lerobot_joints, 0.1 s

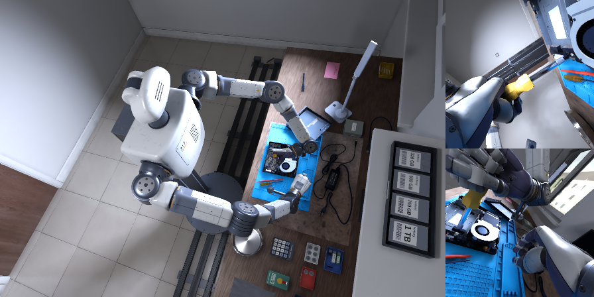R joints 74 1 -143 56 66 27 29, 558 101 830, 10 37 -92, 24 89 38, 7, tips 15 36 125, 24 57 126, 6 57 125, -10 40 66, -21 39 59. L joints 67 24 -123 52 -15 98 -47, 405 93 910, -29 -95 -16, 95 -30 6, 0, tips 8 -55 114, 19 -33 95, 6 -38 67, -9 -34 61, -22 -36 56. Torso joints 826. Base. Camera 551 -374 2179, -28 37 -89, 94 30 -18
{"right_j1.pos": 74.4, "right_j2.pos": 0.9, "right_j3.pos": -143.1, "right_j4.pos": 56.4, "right_j5.pos": 66.1, "right_j6.pos": 26.8, "right_j7.pos": 29.0, "right_grip.pos": 7, "right_thumb_x.pos": 15.4, "right_thumb_y.pos": 35.6, "right_thumb_z.pos": 124.6, "right_index_x.pos": 23.8, "right_index_y.pos": 57.2, "right_index_z.pos": 125.8, "right_middle_x.pos": 6.2, "right_middle_y.pos": 57.2, "right_middle_z.pos": 125.4, "right_ring_x.pos": -9.8, "right_ring_y.pos": 40.0, "right_ring_z.pos": 65.7, "right_little_x.pos": -21.5, "right_little_y.pos": 39.1, "right_little_z.pos": 59.5, "left_j1.pos": 66.7, "left_j2.pos": 23.5, "left_j3.pos": -122.8, "left_j4.pos": 52.3, "left_j5.pos": -14.5, "left_j6.pos": 98.5, "left_j7.pos": -46.8, "left_grip.pos": 0, "left_thumb_x.pos": 8.0, "left_thumb_y.pos": -54.6, "left_thumb_z.pos": 114.0, "left_index_x.pos": 19.1, "left_index_y.pos": -33.1, "left_index_z.pos": 95.2, "left_middle_x.pos": 6.2, "left_middle_y.pos": -37.8, "left_middle_z.pos": 67.3, "left_ring_x.pos": -9.0, "left_ring_y.pos": -34.2, "left_ring_z.pos": 61.2, "left_little_x.pos": -21.7, "left_little_y.pos": -35.9, "left_little_z.pos": 55.6, "t1.pos": 826.5, "forward.pos": 0.0, "left.pos": 0.0, "turn_left.pos": 0.0}

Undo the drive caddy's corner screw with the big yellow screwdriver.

{"right_j1.pos": 74.4, "right_j2.pos": 0.9, "right_j3.pos": -143.1, "right_j4.pos": 56.4, "right_j5.pos": 66.1, "right_j6.pos": 26.9, "right_j7.pos": 29.0, "right_grip.pos": 7, "right_thumb_x.pos": 15.4, "right_thumb_y.pos": 35.8, "right_thumb_z.pos": 124.6, "right_index_x.pos": 23.8, "right_index_y.pos": 57.1, "right_index_z.pos": 125.9, "right_middle_x.pos": 6.1, "right_middle_y.pos": 57.8, "right_middle_z.pos": 124.8, "right_ring_x.pos": -9.8, "right_ring_y.pos": 40.0, "right_ring_z.pos": 65.7, "right_little_x.pos": -21.3, "right_little_y.pos": 39.1, "right_little_z.pos": 59.6, "left_j1.pos": 66.2, "left_j2.pos": 23.2, "left_j3.pos": -122.8, "left_j4.pos": 51.6, "left_j5.pos": -14.7, "left_j6.pos": 98.5, "left_j7.pos": -47.0, "left_grip.pos": 0, "left_thumb_x.pos": 11.9, "left_thumb_y.pos": -75.9, "left_thumb_z.pos": 100.8, "left_index_x.pos": 18.6, "left_index_y.pos": -30.7, "left_index_z.pos": 92.7, "left_middle_x.pos": 7.9, "left_middle_y.pos": -38.9, "left_middle_z.pos": 57.5, "left_ring_x.pos": -8.7, "left_ring_y.pos": -38.4, "left_ring_z.pos": 55.6, "left_little_x.pos": -20.5, "left_little_y.pos": -39.9, "left_little_z.pos": 51.1, "t1.pos": 826.5, "forward.pos": 0.0, "left.pos": -0.1, "turn_left.pos": 0.0}
